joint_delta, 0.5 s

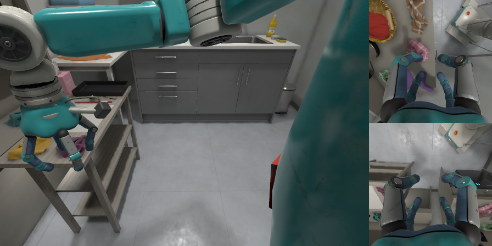R joints 56 35 -64 92 63 -86 -19, 463 -145 360, 4 1 -100, 12 99 2, 59, tips 0 -36 123, 37 0 123, 0 36 123, -37 0 123. L joints 36 45 -26 98 57 -108 113, 460 327 413, -1 0 -100, -23 -97 0, 44, tips 0 29 123, 29 0 123, 0 -29 123, -29 0 123. Torso joints 630. Base. Head -54 34. Camera 131 -73 612, 48 -67 -57, -81 -58 0

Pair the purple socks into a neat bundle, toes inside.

R501497498500498501499501t500500500i500500500m500500500r500500500 L495502503506500499506499t500500500i500500500m500500500r500500500 B538498540 E500500
